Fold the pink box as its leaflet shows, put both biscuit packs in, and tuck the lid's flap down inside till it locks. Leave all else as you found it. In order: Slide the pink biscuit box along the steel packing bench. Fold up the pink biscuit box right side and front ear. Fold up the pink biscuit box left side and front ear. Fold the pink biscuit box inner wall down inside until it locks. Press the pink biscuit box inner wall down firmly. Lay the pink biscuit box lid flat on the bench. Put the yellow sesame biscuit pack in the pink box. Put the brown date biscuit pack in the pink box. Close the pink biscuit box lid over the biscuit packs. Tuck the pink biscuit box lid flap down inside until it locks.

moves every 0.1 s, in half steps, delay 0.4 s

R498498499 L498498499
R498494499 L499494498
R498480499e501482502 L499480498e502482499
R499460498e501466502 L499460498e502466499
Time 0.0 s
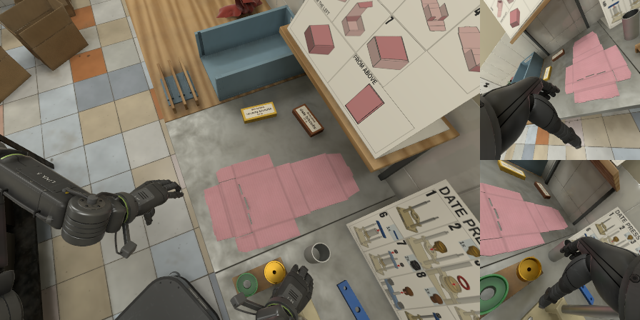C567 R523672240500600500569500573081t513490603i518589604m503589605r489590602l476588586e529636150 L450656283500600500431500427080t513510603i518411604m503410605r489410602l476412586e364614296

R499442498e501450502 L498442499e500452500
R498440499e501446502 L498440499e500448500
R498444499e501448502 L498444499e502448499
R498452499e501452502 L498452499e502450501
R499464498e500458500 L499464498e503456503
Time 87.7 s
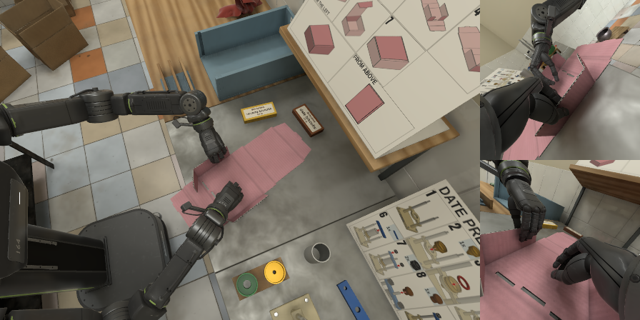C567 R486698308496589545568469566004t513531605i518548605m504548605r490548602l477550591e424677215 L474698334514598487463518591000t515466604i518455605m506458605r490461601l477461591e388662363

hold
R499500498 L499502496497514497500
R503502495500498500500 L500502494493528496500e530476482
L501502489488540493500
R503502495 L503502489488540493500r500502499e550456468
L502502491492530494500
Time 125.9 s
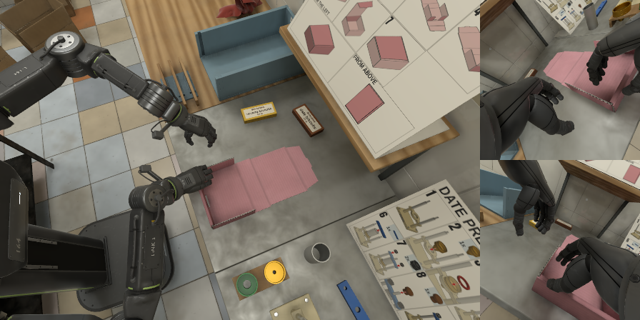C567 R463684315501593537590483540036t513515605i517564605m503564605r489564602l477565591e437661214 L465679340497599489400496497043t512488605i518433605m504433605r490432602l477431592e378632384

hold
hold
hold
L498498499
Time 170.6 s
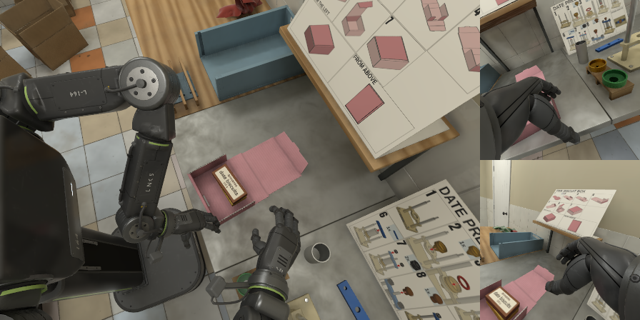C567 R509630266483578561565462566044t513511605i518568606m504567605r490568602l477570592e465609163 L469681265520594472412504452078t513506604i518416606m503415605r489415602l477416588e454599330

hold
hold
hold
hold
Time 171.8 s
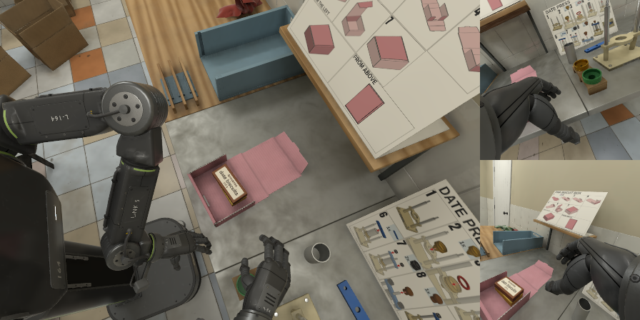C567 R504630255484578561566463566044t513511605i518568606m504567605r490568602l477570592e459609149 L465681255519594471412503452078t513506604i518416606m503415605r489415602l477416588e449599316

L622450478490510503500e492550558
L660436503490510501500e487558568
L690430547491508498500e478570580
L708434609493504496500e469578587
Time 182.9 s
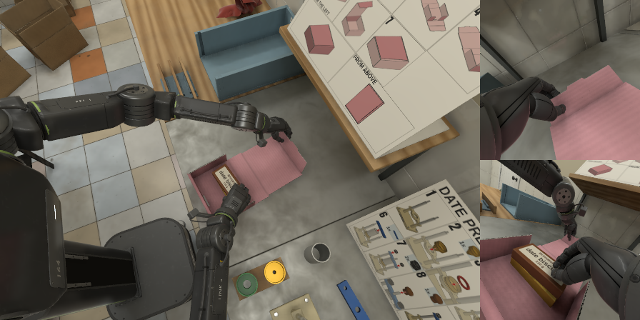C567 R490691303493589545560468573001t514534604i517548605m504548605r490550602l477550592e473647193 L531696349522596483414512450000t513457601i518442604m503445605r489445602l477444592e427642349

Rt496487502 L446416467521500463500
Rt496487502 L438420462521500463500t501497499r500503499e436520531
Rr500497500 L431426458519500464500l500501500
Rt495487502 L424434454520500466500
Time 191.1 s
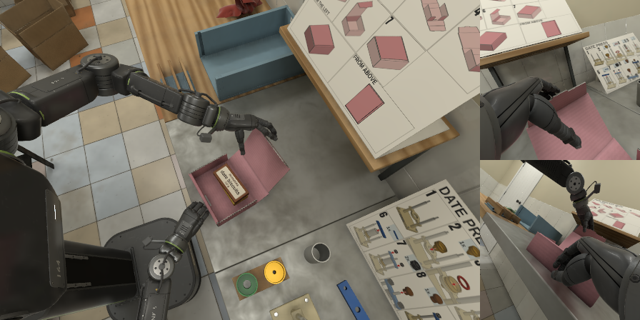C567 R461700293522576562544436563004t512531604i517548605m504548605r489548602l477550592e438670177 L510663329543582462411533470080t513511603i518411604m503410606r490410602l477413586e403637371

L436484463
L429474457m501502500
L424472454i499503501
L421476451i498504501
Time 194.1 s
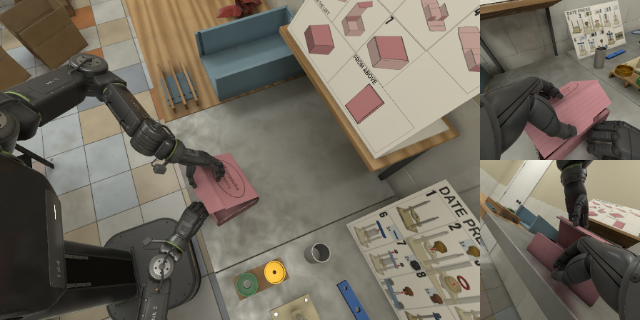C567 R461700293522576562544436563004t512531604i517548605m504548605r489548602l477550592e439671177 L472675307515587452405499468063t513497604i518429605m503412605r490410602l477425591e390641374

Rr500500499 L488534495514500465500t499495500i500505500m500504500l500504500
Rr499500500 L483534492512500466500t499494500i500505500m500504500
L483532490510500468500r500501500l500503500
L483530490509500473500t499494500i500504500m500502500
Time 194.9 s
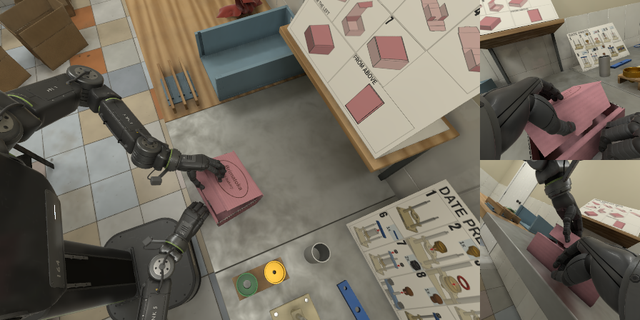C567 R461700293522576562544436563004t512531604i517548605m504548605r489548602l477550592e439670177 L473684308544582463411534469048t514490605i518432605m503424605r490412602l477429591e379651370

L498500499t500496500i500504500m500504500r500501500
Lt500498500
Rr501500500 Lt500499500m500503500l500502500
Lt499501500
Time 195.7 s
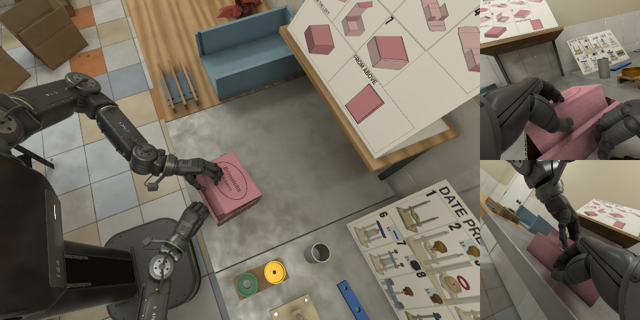C567 R461700293522576562544436563004t512531604i517548605m504548605r490548602l477550592e438670177 L472686307549579464413540470037t514483604i518438605m503428606r490414602l477433591e377653369

R506464490495522514500l500512500 L493498487490500532500t500503500i500497500m500498500r500497500l500497500
R515470496494530516500r499509500l501508499 L494498491488500534500t500504500i500496500m500497500r500497500l500497500
R521472501494534518500 L494498493491500529500t499510500i500490500m500493500l500494500
R521474501495536520500e502514532 Lm500493499l500496500
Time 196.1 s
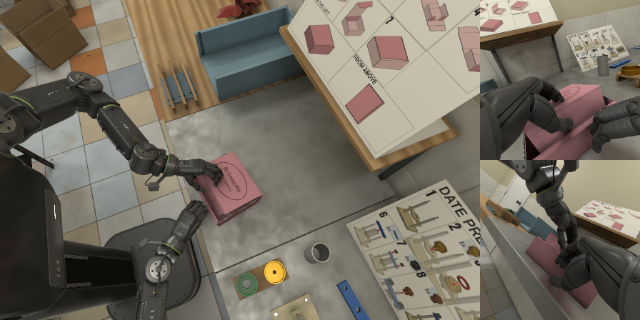C567 R460696291521576561545437563029t512519604i517560605m504560605r490558602l476560592e439669175 L472686306543582462411532468038t514483604i518438605m503427606r490414602l477431591e379653369

R521474501495538520500r500501500 Lt499508500i500493500
R523474500493538520500 L498498499499502502500m500497500
R523476502493536520500 Lm500502500r500501500
R526480506494530518500 Lm500504500l500501501
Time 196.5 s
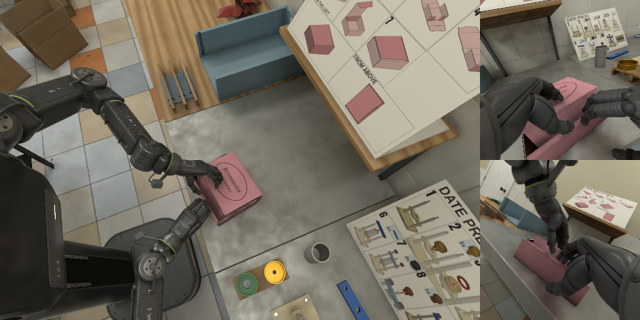C567 R463691290523580555563445554046t512510604i517568605m504568605r489569602l477570591e441670178 L470686304527586457407512466055t513492604i518428605m504419605r490410602l477425591e384650370

R530488511497522513500 Lm500506500r500502500
R536494518498514507500 Lm500505500l500500501
R536502519 Lm500505501l500498500
R529510517 Lm500505500r500501500
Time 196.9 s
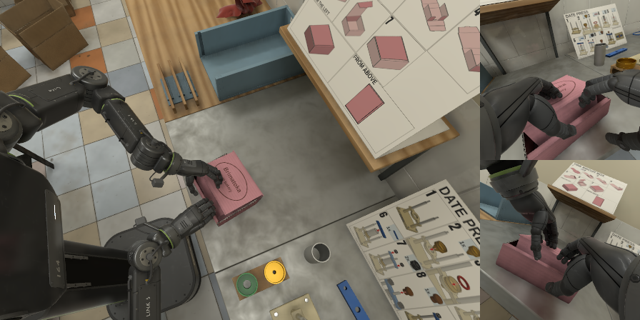C567 R467687290524585548578454543046t512509604i517568605m504568605r489569602l477571591e440672183 L470686304526586456406511467061t513495604i518426605m503418605r490411602l477425591e385649370

R520516511e511498512 Lm500505500r500502500
R510520506e505500505 Lr500503500
R504520501e502500501 Lm500501500r500504500
Lr500505500
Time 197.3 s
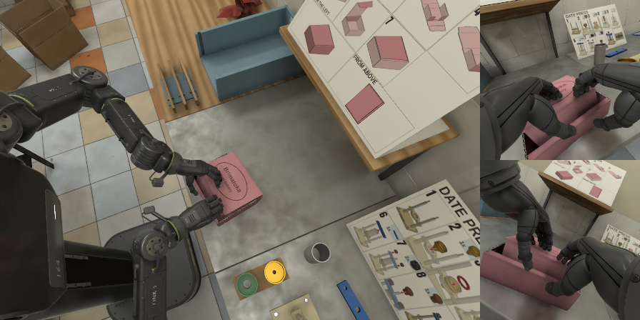C567 R473687293524586544583458537046t512509604i517568605m504568605r489569602l477571591e442674190 L470686304526586456406511467059t513496604i518426605m504422605r490412602l477425592e385649371

Rt500501500 Lr500505500
Lr500505500
Lr500504500
Lr500504500
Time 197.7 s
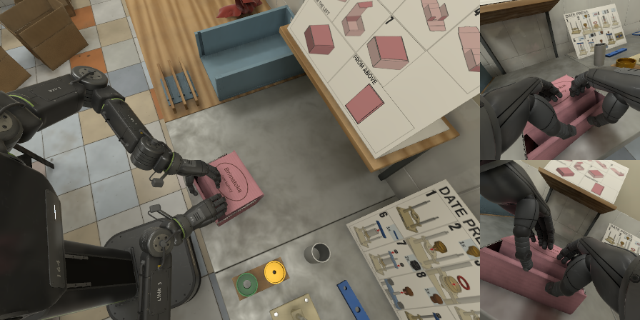C567 R475690294524586544583458537047t512509604i517568605m504568605r490569602l477571591e443674191 L470686304526586456406511467057t513496604i518426605m504426605r490416602l477423591e385649371

Rt500502500 L498498499t500503500i500497500m500497500r500501500l500498499
L496486501497500505500t500508500i500492500m500492500r500495500l499494497e508484508
L497474505497500511500t500513499i500490500m500487500r500490500l499490496
Rt501502501 L517472518495500512500t500512499i500488499m500487500r500488500
Rr500499500 L543480530497500511500l500496498
Rt500503501 L565488541498500509500l500497499
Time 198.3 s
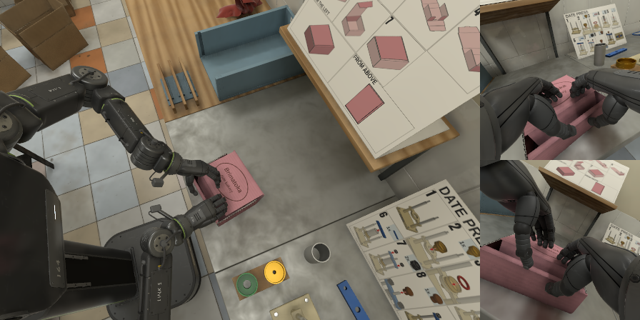C567 R475691294524586544583458537047t512509604i517568605m504568605r490569602l477571591e443674191 L470686304526586456406511467058t513496604i518425605m504425605r490423602l477423591e385649371

L576492546498500507500m500499500
Rt500503500 L581494549497500505500
Rt500503499i500498500m500499500r500495500l500496500 L581496549497500505500
Rt500507499i500496500m500498500r500493500l500494500 L576500544498498509500e551482491
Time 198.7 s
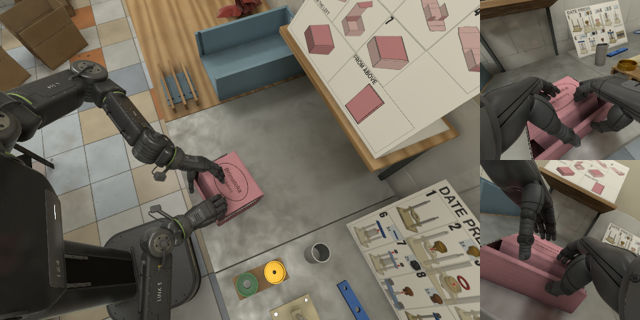C567 R475691294524586544583458537047t513509605i517568605m504569605r490569602l477571591e443674191 L474682307520586454406504467080t512510603i518411604m504411605r490410602l476414587e389644373

L567506536495496512500e553484488
Rt500508500i500496500m500497500r500494500l499495500 L553514519492490519500
Rt500507499i500496499m500496499r500495500l499496500 L536522505488486526500
Rt500505500i500496500r500495500l500496500 L525528493486482533500
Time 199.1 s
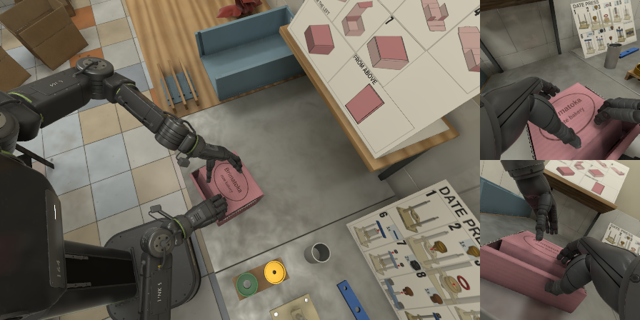C567 R475691294524586544583458537046t513510605i517568605m504568605r490569602l477570591e443674191 L486682314517586452406500467080t512510603i518411604m504410605r490410602l477413586e395642372

Rm500497500r500495500l500496500 L517532487484480535500
Rt500502500 L515534486483480538500
Rt500501500m500498501r500496500l500497500 L512532484484480535500
L506522484490484523500
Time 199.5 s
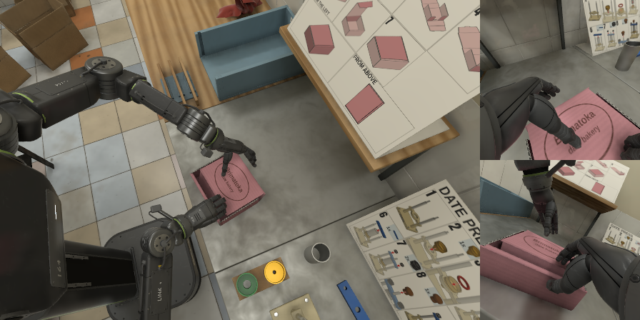C567 R475691294524586544583458537036t512515605i517562605m504564605r490562603l477562591e443674191 L496685319508585448408486463080t512510603i518411604m504410605r490410602l477413587e405640369

L495512483497488511500
Rt500500499i500501500 L483502484503494497500
Rt500496500i500506500m500505500r500510499l500510500 L475496482508498490500
Rt500493500i500508500m500507500r500510500l500513500 L471492483510500485500
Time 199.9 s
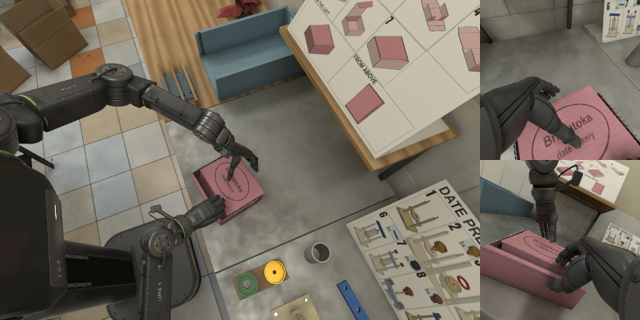C567 R475691294524586544583458537033t512516605i517561605m504562605r490559603l477559591e443674191 L498690317498581441417466456080t512510603i518411604m504410605r490410602l477413587e410642365

Rr500509500 L470490481510500483500
Rr500506500l500505500 L472490480510500485500e482502509
L475492482507500488500e484500508
Rt501501500 L480496489504500493500l500499499
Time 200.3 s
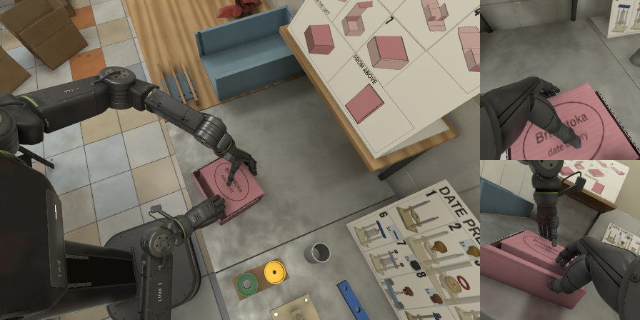C567 R475691294524586544583458537035t512515604i517562605m504562606r490558602l477560591e443674191 L497691314499581441420464452080t512510603i518411604m504410605r490410602l477413586e411643364

L488498493
hold
Rt501502500 Ll499499499
Rt501503500
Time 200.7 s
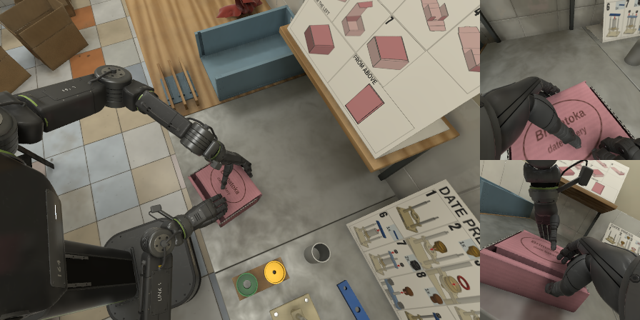C567 R475691294524586544583458537048t512508605i517568605m504568606r490568602l477571592e443674191 L493690312507584446417474450080t512510603i518411604m504410605r490410602l477412586e407643366

hold
Rt501504500 L499500498501504504500l498498499
L501502502502512514500
L499502502501518520500
L496500501501518520500
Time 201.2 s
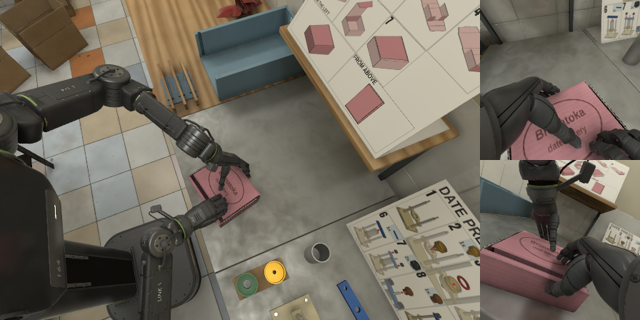C567 R475691294524586544583458537048t512508604i517568605m504568606r490569602l477571592e443674191 L491690311508584446417476450080t512510603i518411604m504410605r490410602l477412586e406643366

Rt502504500 L491498496500512515500l501501501
L488498493
Rt502505500 L488500493i499503501
hold
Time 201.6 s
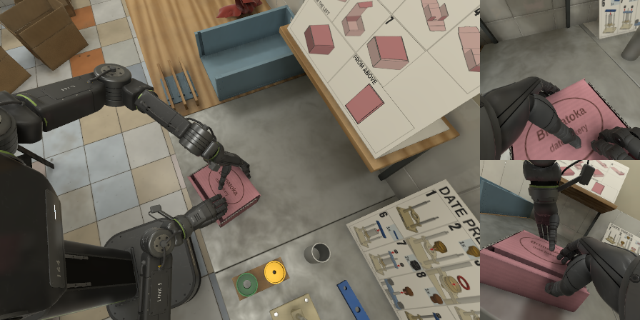C567 R475691294524586544583458537047t512509604i517568605m504568606r490569602l477571592e443674191 L491690311500585447416471454080t512510603i518410604m504410605r490410602l476411585e408642366

Li499504502m499502501
Lm499503501
Rt501505499 Lr499501500
Rt501506499 Li500504501
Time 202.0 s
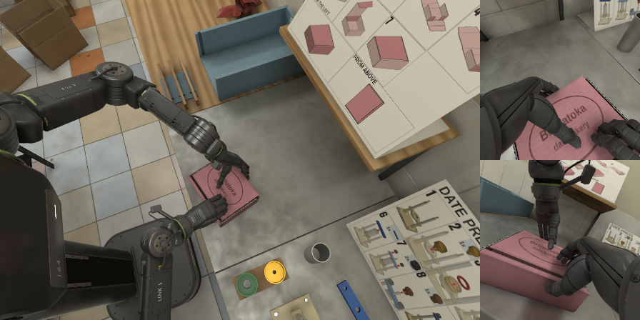C567 R475691294524586544583458537047t513509605i517568605m504568606r490569602l477571592e443674191 L490690311492584447416466458080t512510603i518409603m504409605r490410602l476412586e409641366

Lm500502500
hold
hold
R500500500 L495500495i499501500
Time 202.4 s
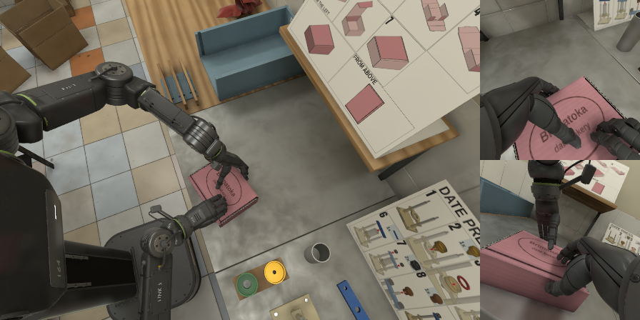C567 R475691294524586544583458537047t513509604i517568605m504568606r490569602l477571592e442674191 L490690311492584447416466458080t512510603i518411604m503410605r490410602l476412586e409641366

R500502500t500506500 L493500496500502500500
R500506500 Li499500500
R500508500t500507500 L493500496
R500512500
R500514500
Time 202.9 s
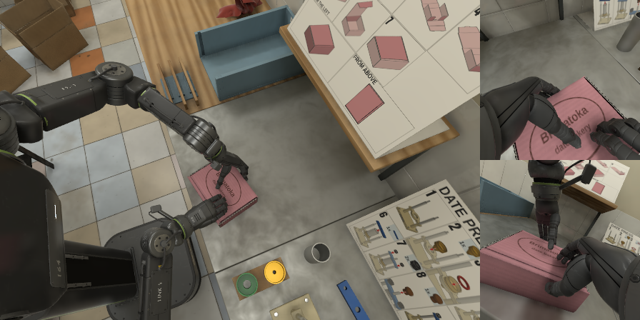C567 R475691294524586544583458537047t513509604i517568605m504568606r490569602l477571592e442674191 L489690311492584447416466458080t512510603i518412605m503411605r489410602l476412586e409641366

R500516500t500506501r500499500 Lr501500500
R502518501
R502518501m499499500 Li500503501
Rm499498500r499497500 Lm501503501
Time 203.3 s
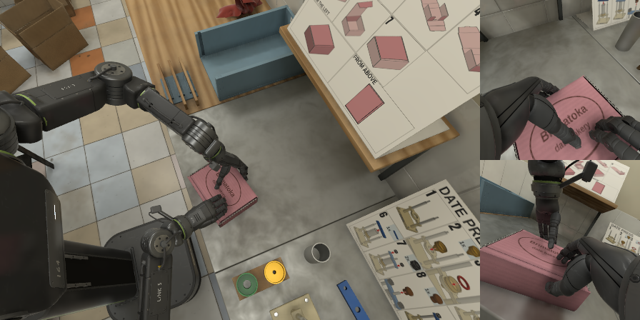C567 R475692294524586545583458537046t513510604i517568605m504569605r490570602l477571592e442674191 L489690310492585447415466459080t512510603i518410604m503409605r489410602l476412586e409641366

Li500504501m501504501r500501501
hold
Rm499497500r499496501
Rt500506499r499495501 Li499504501
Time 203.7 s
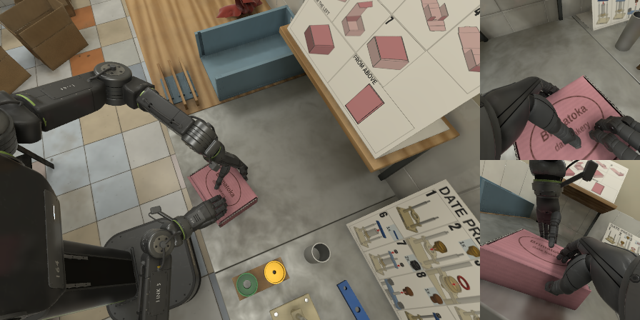C567 R474692294525586545582457537046t513510605i517568605m504570605r490571602l477571592e441674190 L489690310492585447415466459080t512510603i518410604m503409605r490409602l476412586e409641366

Rm499496501 Lm500504500
Li499504501
Rt499506499r499494501 L499502498m500505500
L505502503
R502512501m499496500 L510500506m500504501
R502508499r499494500 L513500509
R499502498t500506500m499495500 L515500510
R499496498r499493500 L515500510i500499499m500498500
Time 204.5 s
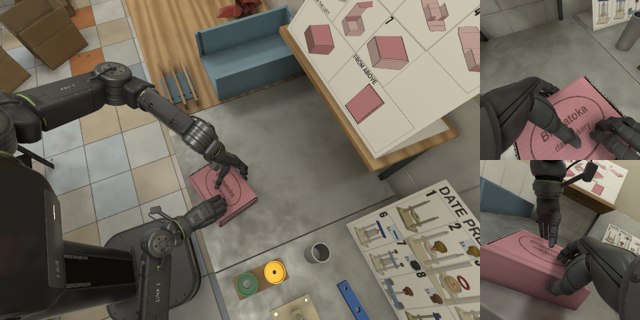C567 R474692294526586545582456537047t513510604i517568605m504570605r490571602l477571592e441674190 L489690311492585447415466459080t512510603i518411604m504410605r490410603l476412586e409641366

R497490497 L513498509i500495499m500497500
R495484495r500493500 Li501494498
R495484495 Li501494498
Rm501502500r500498500
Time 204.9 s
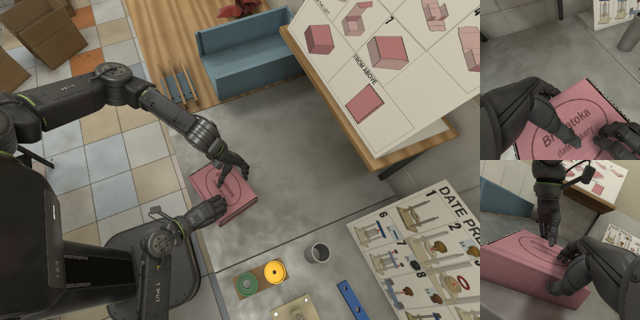C567 R474692294526586545582456537046t512510604i517568605m503570605r489571602l477571592e441674190 L491690312491584447415466459080t512510603i517417606m504414606r490410603l476412586e410641366

Rt500501500m501503500r500502500
Rr501504500 L499500498
Rt500499500m500502500r501505500
Rt501498500
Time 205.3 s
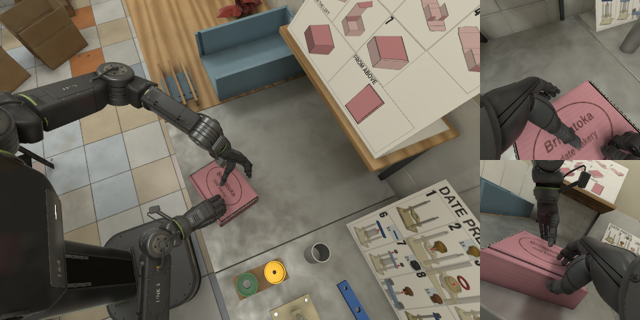C567 R474690294524586544583458537041t512514604i517568605m503565605r489564602l477571592e442674190 L493690313491584447415466459080t512510603i518412605m504411606r490410603l476412586e411640365

hold
Rt501497500 L493498496
Rt500497500 L490498492
L485500490
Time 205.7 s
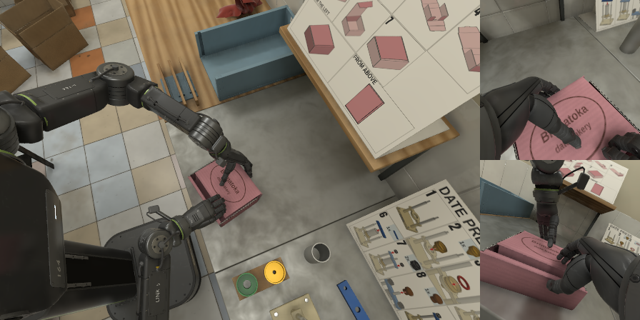C567 R474690294524586544583458537042t512514604i517568605m503568605r490567602l477571592e442674190 L493690313491584447415466459080t512510603i518411604m504411606r490410603l476412586e411640365

L485500490
L485500490
L485500490i499502501
R499502498 Li499503501
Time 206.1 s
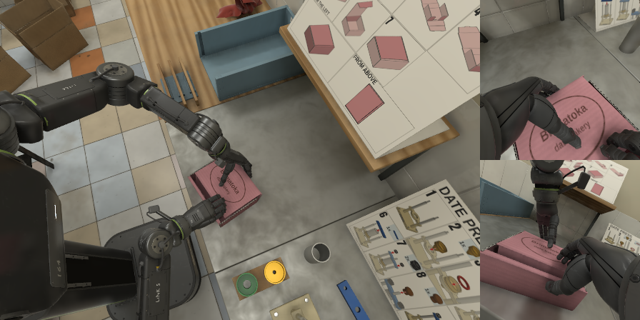C567 R474690294524586544583458537046t513510604i517568605m503569605r490569602l477571592e442674190 L492690312492584447415466459080t512510603i518410604m504411606r490410603l476412586e410641366

R499506498t500501500 L492500494m499501500
R499512498 Li499504502
R498516499
R498518499t500502500 Li500504501
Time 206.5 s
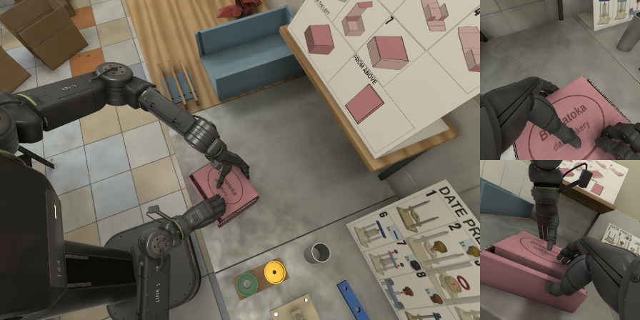C567 R474690294524586544583458537047t513509604i517568605m503569605r490569602l477571592e442674190 L490690311492585447415466459080t512510603i518409603m504409605r490410603l476412586e409641366

R498518501 Li500503501m500501500
R500516500
R500516500r499499500
Rt499502500
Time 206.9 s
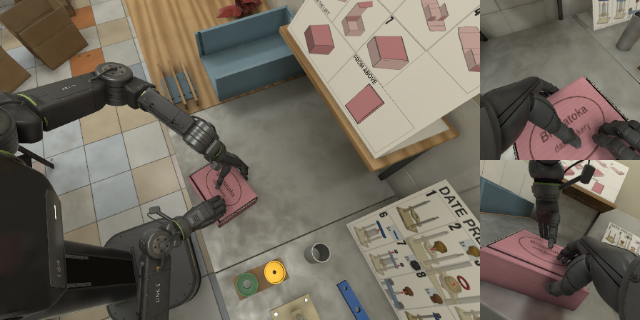C567 R474692294524586544583458537047t513509604i517568605m503569605r490569602l477571592e441674190 L489690311492584447415466459080t512510603i517411604m503410605r490410603l476412586e409641366

Rm500498500
Lm501500500
Rm500497501r499497501
hold
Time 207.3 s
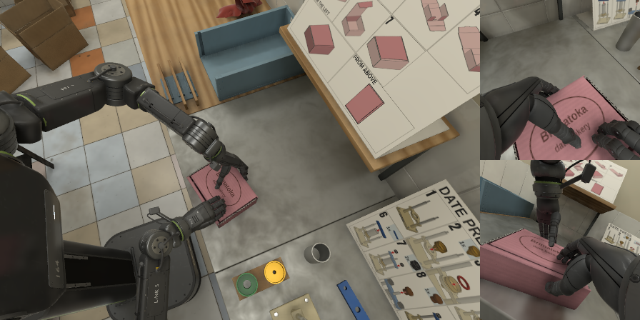C567 R474692294526586545582456537047t513510604i517568605m504570605r490571602l477571592e440674190 L489690311492585447415466459080t512510603i517411604m503410605r490410603l476412586e409641366

Rr498496501 Li500502501
hold
Rm499496501
Rr498496501
Rm500496501r498495501 L497498497
Lm499501500
Rm500496500 L497500497
Rm500496500
Rt500502500r499495500 Lr500500499
R500512500m500496500e507498502 Li500504502m500502501
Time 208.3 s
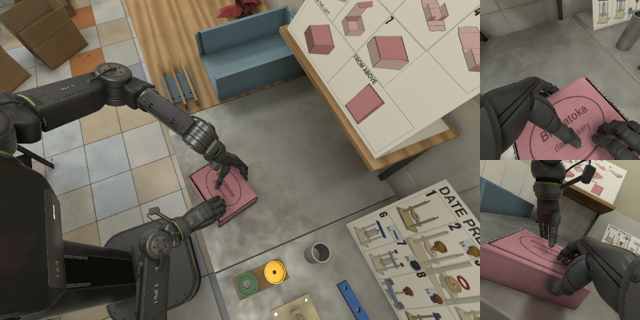C567 R474692294526586545582456537046t512510604i517568605m503570605r489570602l477571592e440675190 L489690310492584447415466459080t512510603i518410604m504409605r490410603l476412586e409641366

R500508500e509496502 Li500505502
R500502500t501502500 Lm500503501
R500498500m501495500
R500494500r499495500
R500490500
R499488498t501503501
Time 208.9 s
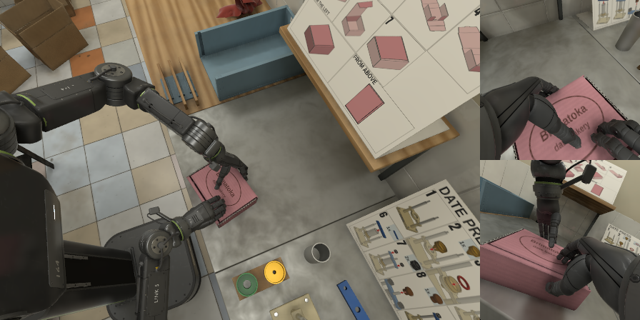C567 R474692294526586545582456537047t512510604i517568605m503569605r489570602l477571592e441674190 L489690310492584447415466459080t512510603i518410604m503410605r490410602l476412586e409641366

Rm500501500
Rt501505500m499503500r501502500
Rt501506500m499504500r501504500 Lm500501500
Rt501507500
